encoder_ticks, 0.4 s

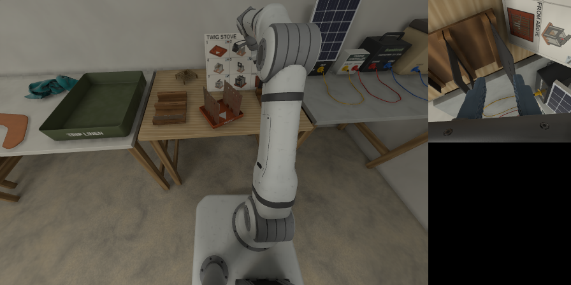R joints -2 32 71 -36 65 111, 733 -97 205, 26 -52 -81, 94 -4 33, 34. Torso joints 343. Base. Camera -4 150 564, 58 0 -81, 0 -100 0
2027,2415,2850,1641,2791,3313,34,343,0,0,2048

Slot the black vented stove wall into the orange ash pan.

2066,2570,2605,1639,2961,3077,34,343,0,0,2048
